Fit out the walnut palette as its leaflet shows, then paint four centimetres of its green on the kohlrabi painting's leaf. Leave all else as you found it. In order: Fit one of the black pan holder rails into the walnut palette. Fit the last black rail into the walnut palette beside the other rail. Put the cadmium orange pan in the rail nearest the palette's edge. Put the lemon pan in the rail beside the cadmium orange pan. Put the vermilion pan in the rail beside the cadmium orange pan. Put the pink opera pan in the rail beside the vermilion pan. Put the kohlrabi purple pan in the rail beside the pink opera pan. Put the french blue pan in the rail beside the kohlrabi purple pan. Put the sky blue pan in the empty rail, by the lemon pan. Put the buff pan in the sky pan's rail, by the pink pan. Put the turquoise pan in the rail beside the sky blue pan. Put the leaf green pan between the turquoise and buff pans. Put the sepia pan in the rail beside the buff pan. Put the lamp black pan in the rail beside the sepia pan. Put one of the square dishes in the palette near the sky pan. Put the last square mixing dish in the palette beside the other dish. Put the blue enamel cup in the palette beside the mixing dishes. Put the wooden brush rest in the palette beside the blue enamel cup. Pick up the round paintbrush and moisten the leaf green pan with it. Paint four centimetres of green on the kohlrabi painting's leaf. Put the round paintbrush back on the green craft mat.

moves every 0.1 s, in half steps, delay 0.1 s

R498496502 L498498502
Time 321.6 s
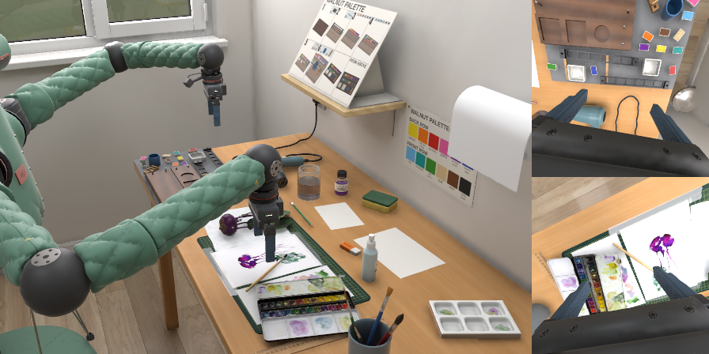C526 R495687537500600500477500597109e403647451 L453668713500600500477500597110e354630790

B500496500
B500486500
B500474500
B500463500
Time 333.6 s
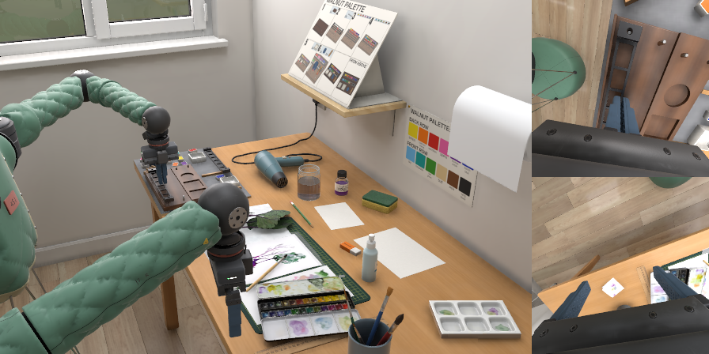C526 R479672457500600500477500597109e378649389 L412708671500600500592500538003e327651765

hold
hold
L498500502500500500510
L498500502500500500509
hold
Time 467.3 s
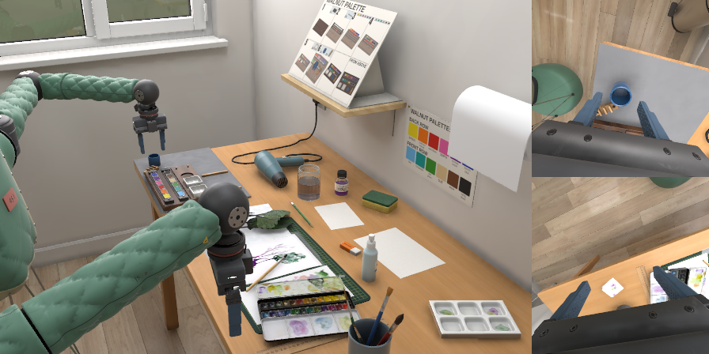C526 R479672457500600500477500597109e378647389 L396700722500600500592500538062e277651766

L500520502
L498522502
L498520500
L498520500
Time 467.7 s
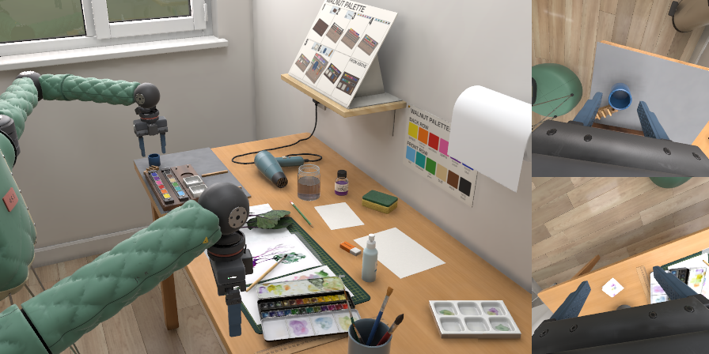C526 R479672457500600500477500597109e378647389 L396704723500600500592500538062e277651766

L498518500
L498510500
hold
hold
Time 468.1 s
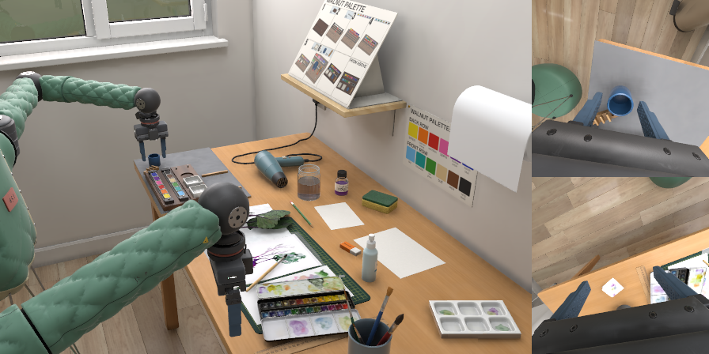C526 R479672457500600500477500597109e378647389 L396708722500600500592500538062e277651766

hold
L498498502500500500460
L498498502500500500460
L498498500500500500460
L500498500500500500460
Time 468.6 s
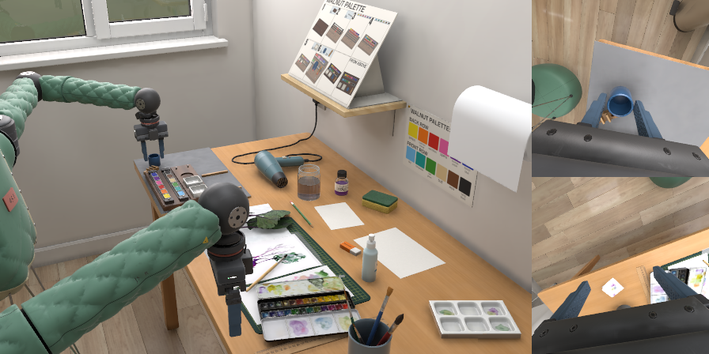C526 R479672457500600500477500597109e378647389 L396708723500600500592500538041e277651766

hold
L498498500
L498486500
L498466500
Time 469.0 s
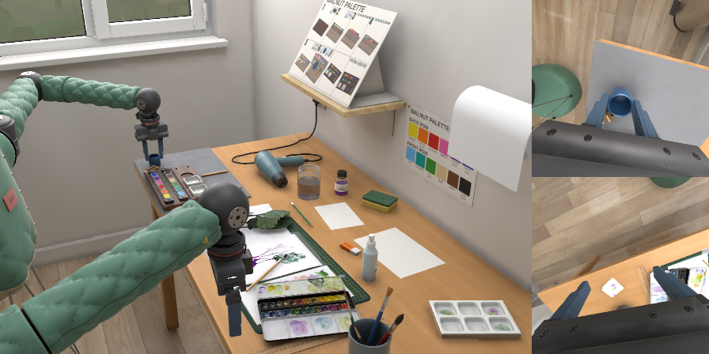C526 R479672457500600500477500597109e378647389 L396708722500600500592500538040e277651766

L503446494
L510430487
L529442470
L550470447
